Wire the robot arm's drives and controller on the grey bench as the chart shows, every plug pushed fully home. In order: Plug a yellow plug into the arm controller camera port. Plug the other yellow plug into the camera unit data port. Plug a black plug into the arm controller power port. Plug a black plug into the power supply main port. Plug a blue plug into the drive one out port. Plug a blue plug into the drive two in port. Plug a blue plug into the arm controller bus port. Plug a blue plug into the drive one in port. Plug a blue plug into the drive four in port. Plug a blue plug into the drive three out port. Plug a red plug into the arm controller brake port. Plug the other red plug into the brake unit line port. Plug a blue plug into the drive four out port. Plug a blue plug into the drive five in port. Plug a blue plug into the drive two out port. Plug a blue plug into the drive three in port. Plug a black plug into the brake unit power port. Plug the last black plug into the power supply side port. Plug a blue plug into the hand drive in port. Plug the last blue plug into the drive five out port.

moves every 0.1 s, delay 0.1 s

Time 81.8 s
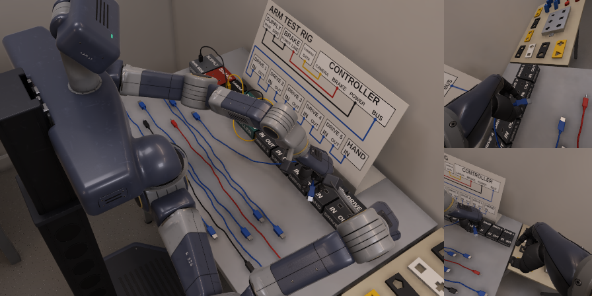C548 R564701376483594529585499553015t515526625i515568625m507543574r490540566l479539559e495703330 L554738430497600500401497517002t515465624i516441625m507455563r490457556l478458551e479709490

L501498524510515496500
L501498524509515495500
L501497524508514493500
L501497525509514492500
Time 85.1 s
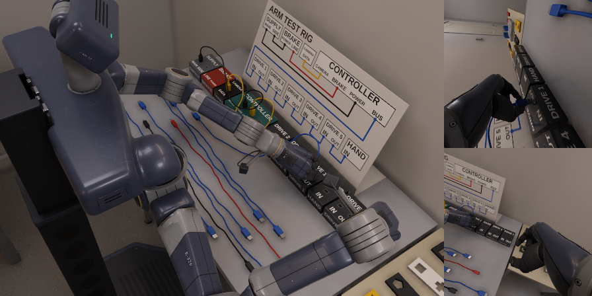C548 R564701376483594529585499553015t515526625i515568625m507543574r490540566l479539559e495703330 L562760461566567535446510584002t515465624i516440625m507455563r490457556l478458551e460729521

L499503502t507466483i508536480
L499505502498500499500t507465482i508536479
L499508503497500498500
L498509504497500497500
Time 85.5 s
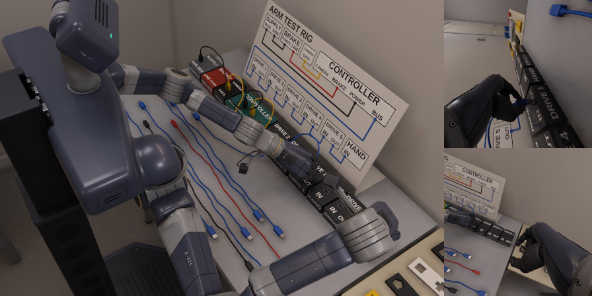C548 R564701376483594529585499553015t515526625i515568625m507543574r490540566l479539559e495703330 L562761461567567533447512584002t515465624i516441625m507455563r490457556l478458551e459731521

L498511504497500498500
L498514504497500499500
L499517505497500499500
L499516505t506466482
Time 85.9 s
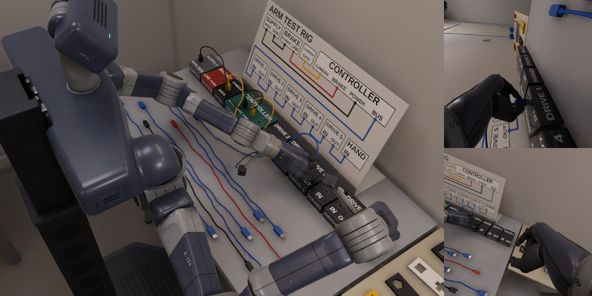C548 R563701376483594530585499553015t515526625i515568625m507543574r490540566l479539559e495703330 L561762461571565529448519584001t514463623i515440625m507455563r490457556l478458551e455735521

hold
hold
Lt509469485
L500508504502499503500t507477490i506531486
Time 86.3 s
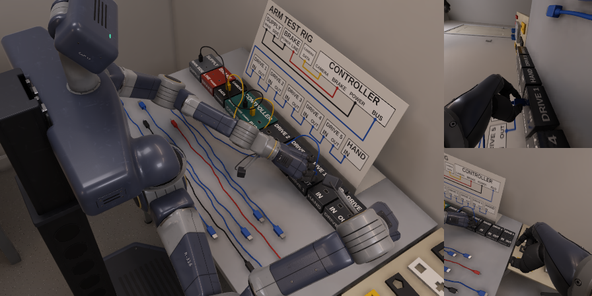C548 R563701376483594530585499553015t515526625i515568625m507543574r490540566l479539559e495704330 L561764461572564528449521584000t511461622i515437626m507455563r490457556l478458551e453736521

L502504501506499506500t503492497i502511497
L502499498511499508500t500501500i500499500
L502499498508499506500t500501500i500498500
L501499499t499502500i499497500
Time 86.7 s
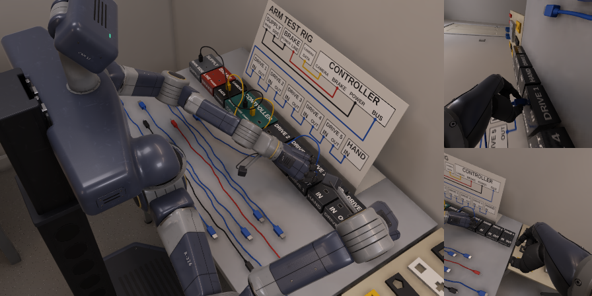C548 R563701376483594529585499553015t515526625i515568625m507543574r490540566l479539559e495704330 L561763461567566534447510584002t512463622i515437626m507455563r490457556l478458551e458731520

L499498500501500500500t499502499i499496500
Lt502508501i500496500m500502503r500500503l501502502
Lt503509501m500503505r500501504l501503503
Lt503506502i500499500m500501507r500502507l500501504
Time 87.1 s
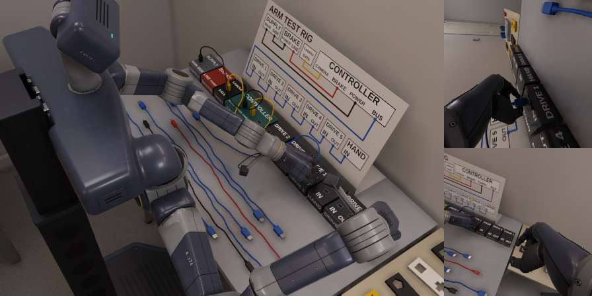C548 R564701376483594529585499553015t515526625i515568625m507543574r490540566l479539559e495703330 L562763461566566536447507584009t511468623i515432626m507456564r490457557l478459551e460730520

L499500500r500501504l500501503
Li500501499m500500503r499499503
L498501499t501500500m500500502r500500502l500500502
Lm500500502r500500502l501500502
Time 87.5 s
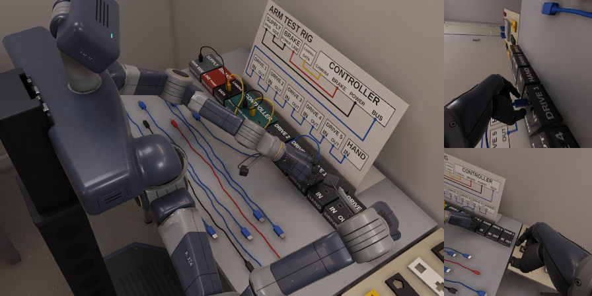C548 R564701376483594529585499553015t515526625i515568625m507543574r490540566l479539559e495703330 L562763461566566536447507584015t514474624i515432626m507457571r490459563l478461556e460730520

Lm500500502
L499499501r500501501l500500502
Lm500499502r500501501l500500502
L496495499r500501501
L489487495
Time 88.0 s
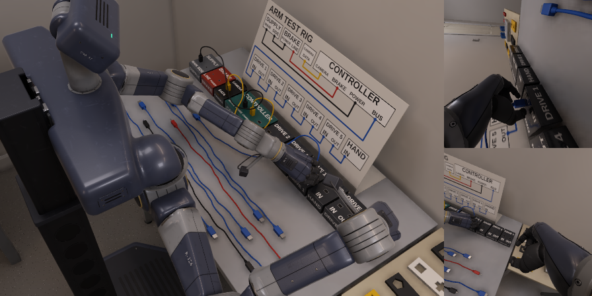C548 R564701376483594529585499553015t515526625i515568625m507543574r490540566l479539559e495703330 L562764461566566536447507584014t515474624i515432625m507457573r490459565l479461559e460730520

R492501511501499501500 L485477493498499499500
R482505529503498502500 L484469493496497498500e500497504
R475509542504497502500 L483464494494495496500e499500503
R473510546504497502500 L482459496490492494500e495507500
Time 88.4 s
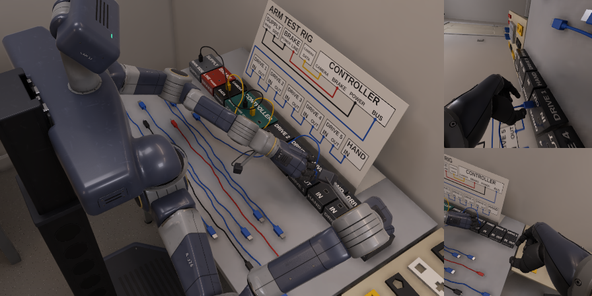C548 R560702382481593531584499554015t515526625i515568625m507543574r490540566l479539559e495706330 L556755458566566535445510583015t515474624i515432625m507457574r490460566l479461559e459730521

R473509545504497503500 L479460501488491493500e490512500
R473509545505497503500e502513506 L475465509487491493500e484515503
R473509545505497503500e504512507 L473470516486491493500
R473509545504496503500e506513508 L471474522486492493500
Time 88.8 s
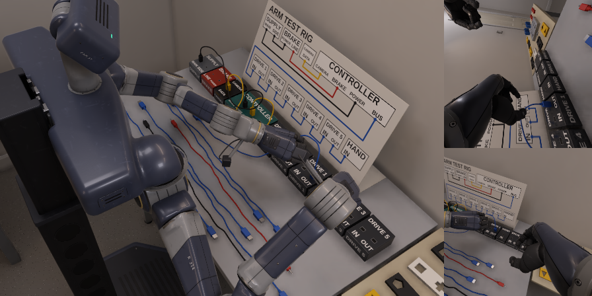C548 R549707403476590536581499558015t515526625i515568625m507543574r490540566l479539559e495713333 L547738458568566532438530572015t515474624i515432625m507457574r490460566l479461559e454735522

R473509545505496503500e508513510 L468479528486492494500
R473509545505497503500e509512510 L466484533486492495500
R474510544505497502500e510511512 L464488537485492496500
R474510544504497502500e512510513 L463489539485493497500
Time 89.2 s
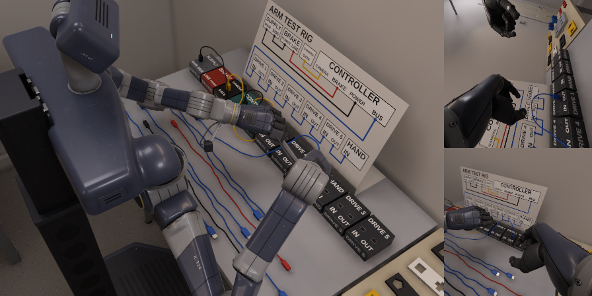C548 R537711423469586540578499562015t515526625i515568625m507543574r490540566l479539559e498718337 L534728470571566526433550555015t515474624i515432625m507457574r490460566l479461559e438745525

R473509545504497503500e515508515 L463490539485494498500
R473509545505497503500e516508517 L463490539484494499500
R474509545505497503500e518508519 L464489540484493500500
R474509544505497503500e519507522 L464489540484494501500
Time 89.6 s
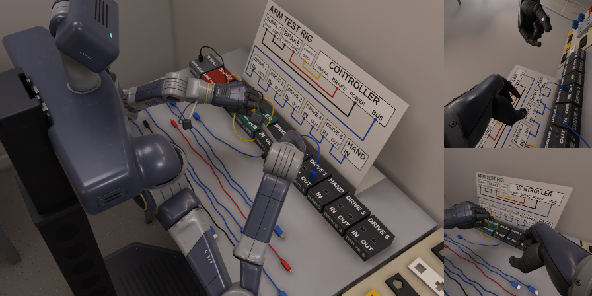C548 R525716444464582544575498566015t515526625i515568625m507543574r490540566l479539559e505722343 L518723487571568517431564534015t515474624i515432625m507457574r490460566l479461559e414754523

R474509544504497503500e521506525 L464490540484494503500
R474510545504498503500e521506528 L463490539484494505500
R473510545505498503500e519507531 L464490540485494507500
R474509544505498503500 L464489540485494508500
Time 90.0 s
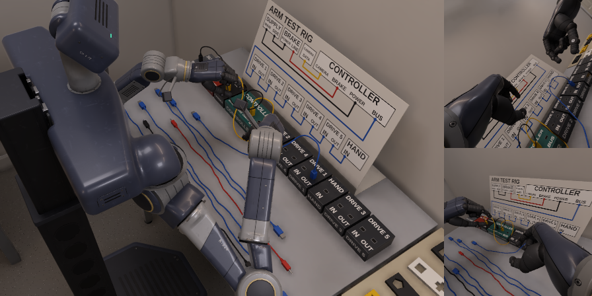C548 R514720464458577548572497569015t515526625i515568625m507543574r490540566l479539559e514724355 L502718505568573506427567510015t515474624i515432625m507457574r490460566l479461559e398755522

R474509544505498503500 L464489539485494509500
R474510544504498503500 L464489539486494509500e474478521
R475510544504500503500 L464489540487494510500e474474522
R475510544504502504500 L464489540488494512500e477472521
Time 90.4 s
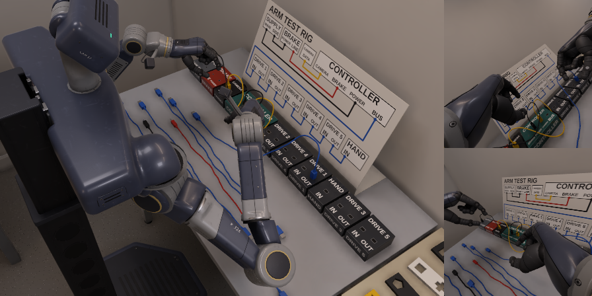C548 R502724484452571551570496572015t515526625i515568625m507543574r490540566l479539559e521728372 L486714522558581495419557489015t515474624i515432625m507457574r490460566l479461559e386748529

R474510544502503503500 L465488539489494512500e479470519
R475511543500505502500 L465488539489493512500e480469518
R477513540498506501500 L465488539490493512500e481469516
R479516535497506500500 L465487539491493512500
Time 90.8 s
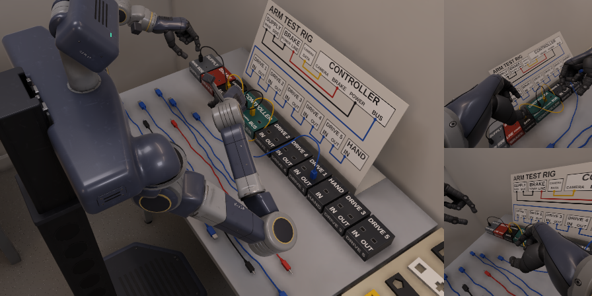C548 R491729504450568555572498569015t515526625i515568625m507543574r490540566l479539559e524732393 L470709539544589485412539471015t515474624i515432625m507457574r490460566l479461559e376735537

R482520531498506499500 L466488538491492513500
R484524527498506499500e488507533 L466488537492491513500
R486528521497506499500e488507525 L466488537492491513500
R490534514498506499500e486511515 L466488537493491513500
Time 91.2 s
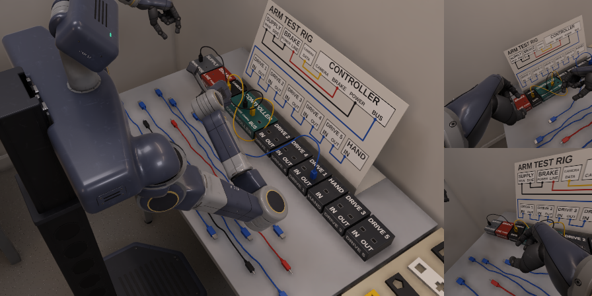C548 R482738519455570555578500563015t515526625i515568625m507543574r490540566l479539559e520734411 L454704557529593477412517456015t515474624i515432625m507457574r490460566l479461559e369722542

R493538510498506499500e485515507 L474491528495493510500
R494540507497506499500e484515505 L488496512498497505500
R495542506498505499500e485515503
R496542506499503499500e486514500 L500499498
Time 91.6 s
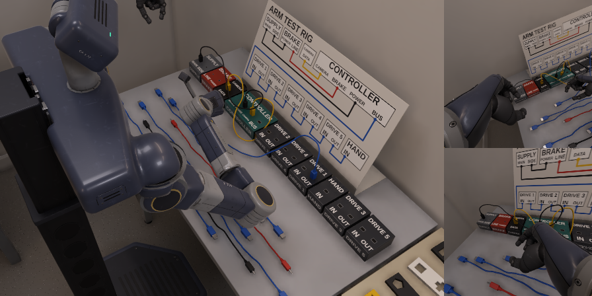C548 R479755525461573556583502555015t515526625i515568625m507543574r490540566l479539559e514740416 L443701569518594471415500447015t515474624i515432625m507457574r490460566l479461559e366711545

R496532504e489510500
R498514501
R499502499500501500500
hold
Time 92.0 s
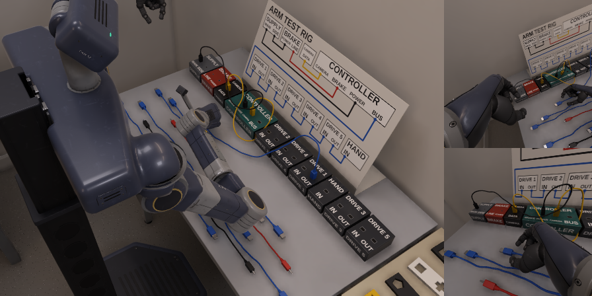C548 R477769528463574556585502553015t515526625i515568625m507543574r490540566l479539559e510744416 L443701569518594471415500447015t515474624i515432625m507457574r490460566l479461559e366711545

hold
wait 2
R501498498 L501499498
hold
R501499498
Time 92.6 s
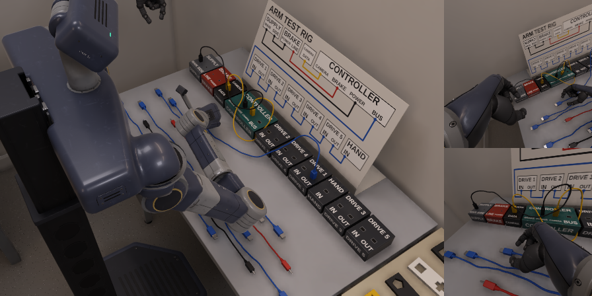C548 R477768527464574556585502553015t515526625i515568625m507543574r490540566l479539559e509744416 L443701569518594471415500447015t515474624i515432625m507457574r490460566l479461559e367711545

hold
hold
R496505508500499500500i500499500
R492510516500498500500
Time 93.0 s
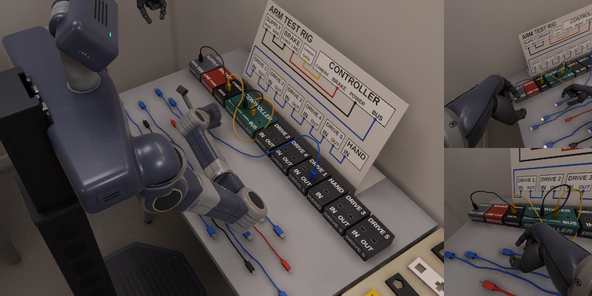C548 R478768527464574556585502553015t515526625i515568625m507543574r490540566l479539559e510744415 L443701569518594471415500447015t515474624i515432625m507457574r490460566l479461559e367711545

R493511515500497500500
R496510510t500505500i500496500
R498509504t500506500i500495500
R499509499t500506500i500495500
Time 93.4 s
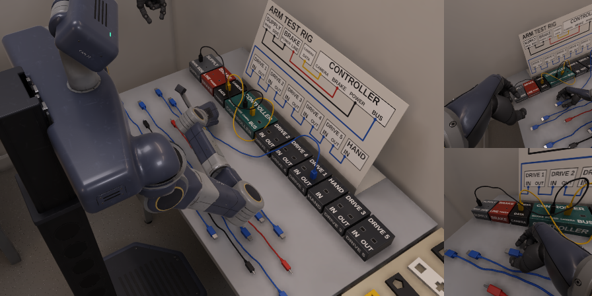C548 R475773534462575555583502555013t515527625i515567626m507543574r490540566l479539559e508744421 L443701569518594471415500447015t515474624i515432625m507457574r490460566l479461559e367711545

R500506498t500506500i500494500
Rt500505500i501494500
Rt500502500i500498500
Rt501512496i502489496m500500499r500500499l500500499
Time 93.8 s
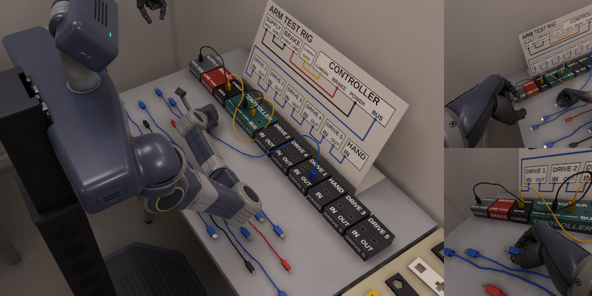C548 R475776534462574555583502555004t515533625i515561626m506544574r490540566l479539559e507745420 L443701569518594471415500447015t515474624i515432625m507457574r490460566l479461559e367711545

Rt502522491i504479491m500500497r500500497l500500497
Rt503530486i505472486
Rm500500497r500500497l501501497
Ri504471486m500500497r500500497
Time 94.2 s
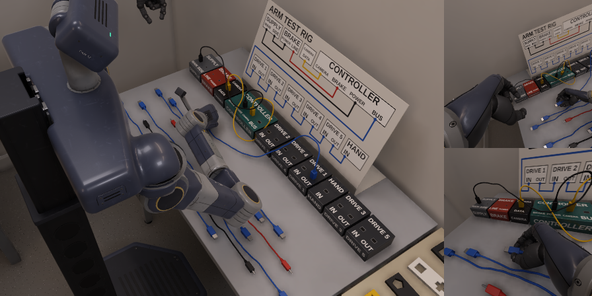C548 R475776534462574555583502555001t515535624i517560625m507544572r490540563l479539557e507745420 L443701569518594471415500447015t515474624i515432625m507457574r490460566l479461559e367711545

Rt505528488m500500497r500500497l501501498
Rm500500497r500500497l500500498
hold
R500497499t505529487m500500497r500501497l500500498e504496502
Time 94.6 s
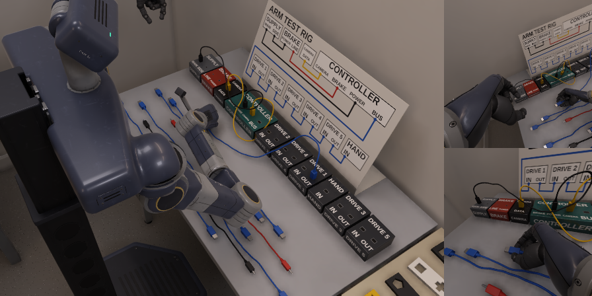C548 R475776534462574555583502555001t514535624i516560625m507544568r490540560l479541554e507745420 L443701569518594471415500447015t515474624i515432625m507457574r490460566l479461559e367711545

R500487498
R501475498500499499500m500500497l500501498
R503468496498496498500r499501499
R504465494495492497500e520475509
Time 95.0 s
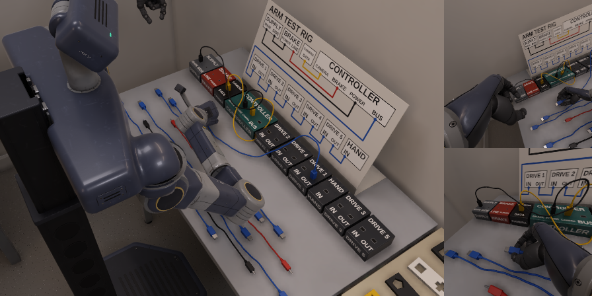C548 R475770534462575555583501556001t514535624i516560625m507544565r490541557l479541552e509743421 L443701569518594471415500447015t515474624i515432625m507457574r490460566l479461559e367711545

R504465494492489495500m500501499r500501499e524467512
R504467494491486494500e522465512 L500499498
R504467494492485494500e519465510
R504467493492484494500e516467508
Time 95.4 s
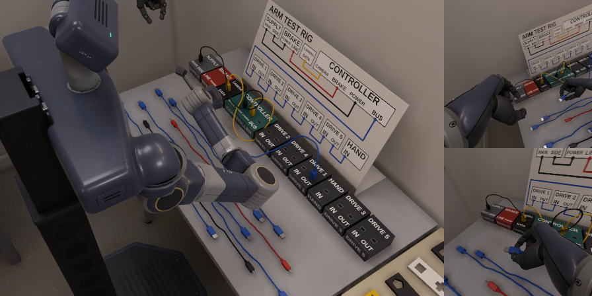C548 R477756531460582540573503568002t514535624i516560625m507545563r490542556l478541551e518730426 L443701569518594471415500447015t515474624i515432625m507457574r490460566l479461559e367711545

R504468493493484495500e513467508
R504469494494484495500
R506470493494484494500
R508473493495484494500
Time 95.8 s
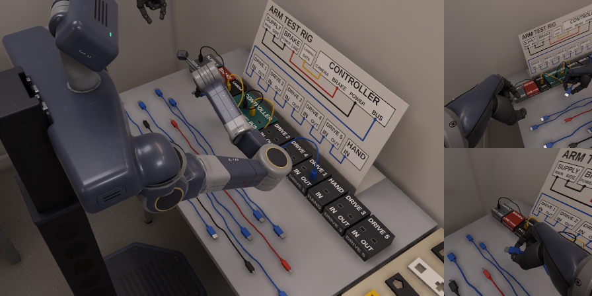C548 R479742528460589521555505583002t515535624i516560625m507545563r490542556l478541551e524715429 L443701569518594471415500447015t515474624i515432625m507457574r490460566l479461559e367711545

R511477492496483494500
R514481491497483493500
R517485490499484493500
R520489488500484493500e507490491
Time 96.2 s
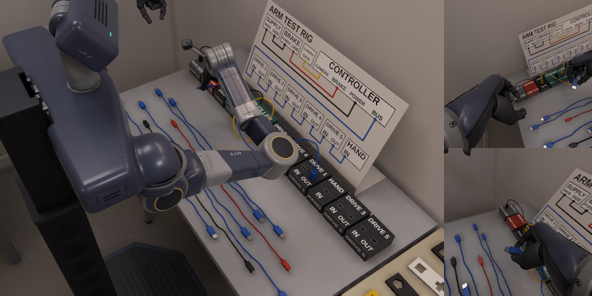C548 R484732524466594505533507594002t515535624i516560625m507545563r490542556l478541551e527707429 L443701569518594471415500447015t515474624i515432625m507457574r490460566l479461559e367711545

R524493488500484492500
R526495487501484491500
R527497487503485490500
R527499486504486490500
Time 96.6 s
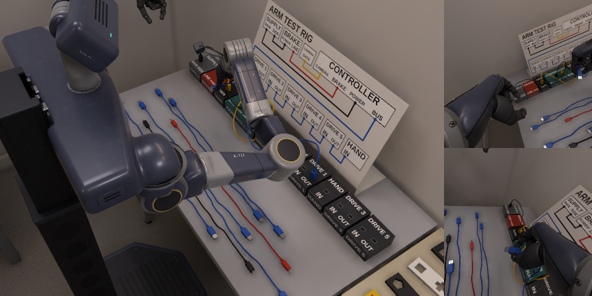C548 R495728519477597498509504599002t515535624i516560625m507545563r490542556l478541551e530704424 L443701569518594471415500447015t515474624i515432625m507457574r490460566l479461559e367711545

R527499486505487489500
R527498486506487488500e506501480
R527498485506488488500t506529487i506472487r499501499e506501477
R528499485507490487500
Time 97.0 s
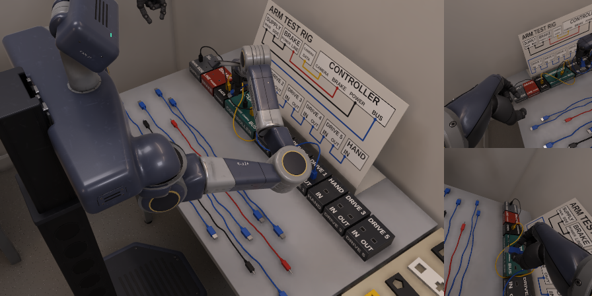C548 R508728514494600503488496599002t515535624i516560625m507545563r490542556l478541551e533705415 L443701569518594471415500447015t515474624i515432625m507457574r490460566l479461559e367711545

R526500486507491486500
R524502486507491486500
R521506488508492486500
R518510490508493486500
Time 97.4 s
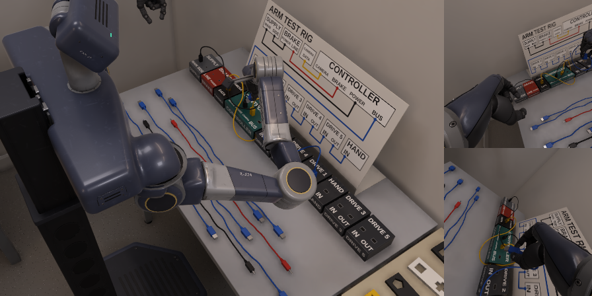C548 R520728508513598514472490596002t517535624i516560625m507545563r490543556l478541551e534707405 L443701569518594471415500447015t515474624i515432625m507457574r490460566l479461559e367711545

R514514491507494485500e497514479
R511517493507494484500e496515479
R507521495508495484500e493519481
R504525497508496485500e491522482
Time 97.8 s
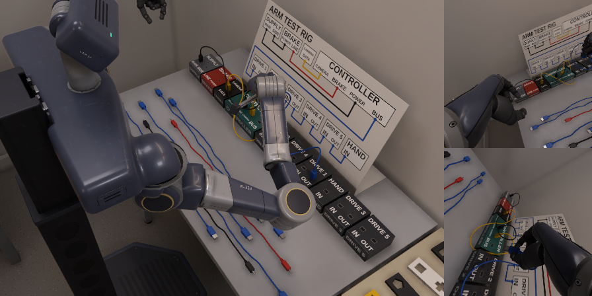C548 R528734505533590527460487591002t517535624i516560625m507545563r490543556l478541551e533714396 L443701569518594471415500447015t515474624i515432625m507457574r490460566l479461559e367711545

R502528498507496484500t503528487
R500530498506496484500
R500531499506497485500
R501531500505498487500
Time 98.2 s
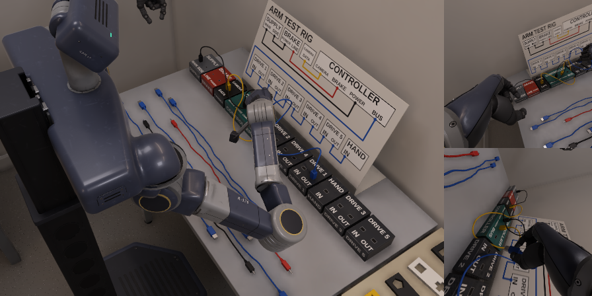C548 R530746505552576539451489587002t517535624i516560625m507545563r490543556l478541551e528725389 L443701569518594471415500447015t515474624i515432625m507457574r490460566l479461559e367711545

R503527501503498492500
R506522502t502528488i506471486
R504512502
R501503500
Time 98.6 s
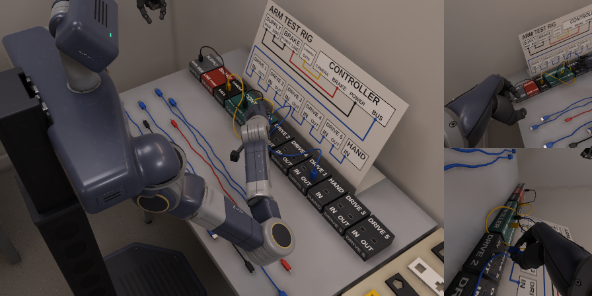C548 R532758506560567544448491585002t517535624i516560625m507545563r490543556l478541551e522733386 L443701569518594471415500447015t515474624i515432625m507457574r490460566l479461559e367711545

hold
hold
R500499499499500498500
R501500499497499497500
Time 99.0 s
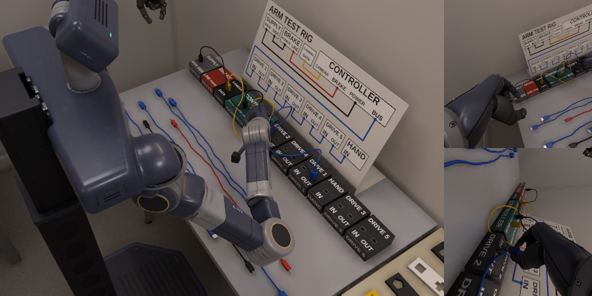C548 R533759507560567544447492585002t517535624i516560625m507545563r490543556l478541551e522733386 L443701569518594471415500447015t515474624i515432625m507457574r490460566l479461559e367711545

hold
R500500499
R499501499500500500500
R500502499
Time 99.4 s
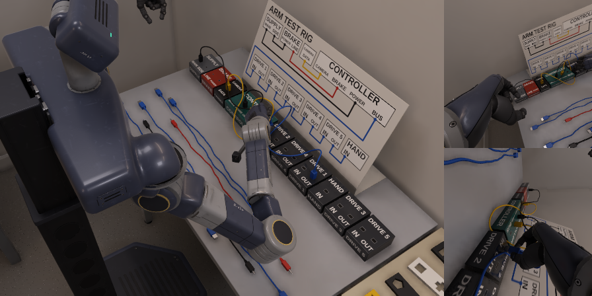C548 R533759507561567543447495584002t517535624i516560625m507545563r490543556l478541551e523732387 L443701569518594471415500447015t515474624i515432625m507457574r490460566l479461559e367711545

R500504498
R500504498
R500503498
hold
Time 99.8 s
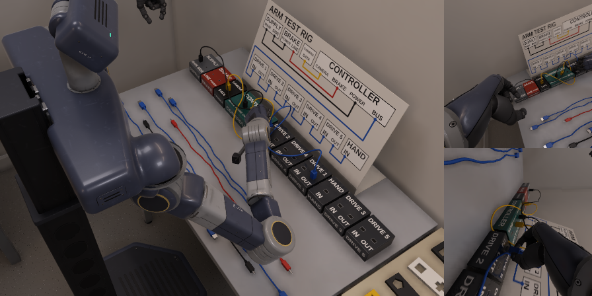C548 R533760507561566543446495584002t516535624i516560625m507545563r490543556l478541551e523732387 L443701569518594471415500447015t515474624i515432625m507457574r490460566l479461559e367711545

R501502499
hold
hold
R501502498t503532485i507467483
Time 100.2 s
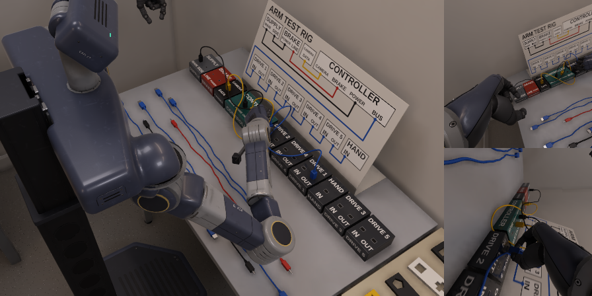C548 R533761507561566543446495584002t516535624i516560625m507545563r490543556l478541551e523733387 L443701569518594471415500447015t515474624i515432625m507457574r490460566l479461559e367711545

R501503498501500501500t504535482i508464480
R501506498503500502500t504536482i508463479
R502508497504500503500
R503509497505499503500
